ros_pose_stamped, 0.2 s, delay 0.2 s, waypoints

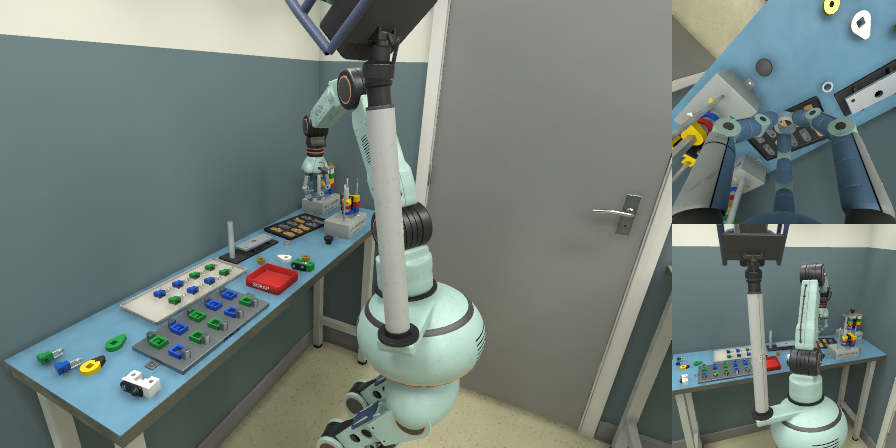R 384 -283 178, 1 0 -100, 94 35 1, 20, tips 0 -16 146, 16 10 146, -16 10 146. Base. Camera -291 897 597, 41 -84 -36, -89 -45 3
pose: {position: {x: 0.3836, y: -0.2833, z: 0.1781}, orientation: {x: 0.569, y: 0.823, z: 0.004, w: 0.001}}
gripper: {position: 0.0203}
thumb: {thumb_x: 0.0000, thumb_y: -0.0162, thumb_z: 0.1461}
index: {index_x: 0.0165, index_y: 0.0098, index_z: 0.1458}
middle: {middle_x: -0.0163, middle_y: 0.0099, middle_z: 0.1463}
base: {forward: 0.0000, left: 0.0000, turn_left: 0.000}

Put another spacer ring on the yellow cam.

pose: {position: {x: 0.3474, y: -0.3808, z: 0.2469}, orientation: {x: 0.582, y: 0.813, z: -0.002, w: 0.001}}
gripper: {position: 0.0056}
thumb: {thumb_x: 0.0000, thumb_y: -0.0010, thumb_z: 0.1383}
index: {index_x: -0.0031, index_y: -0.0019, index_z: 0.1349}
middle: {middle_x: 0.0037, middle_y: -0.0026, middle_z: 0.1341}
base: {forward: 0.0000, left: -0.0006, turn_left: 0.000}
